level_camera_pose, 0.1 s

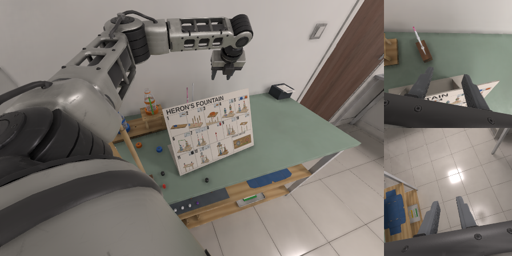R 526 172 -187, 56 82 10, 18 0 -98, 31. L 122 240 571, -4 83 56, 100 2 4, 54. Base. Head 45 43. Camera 574, 0 69 73, 100 0 0
R631543203556582510518500402031 L530560393496583556600502504054 B500500500 E500500

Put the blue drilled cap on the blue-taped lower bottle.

R631543203556582510518500402032 L519562396503585553599504489054 E499500
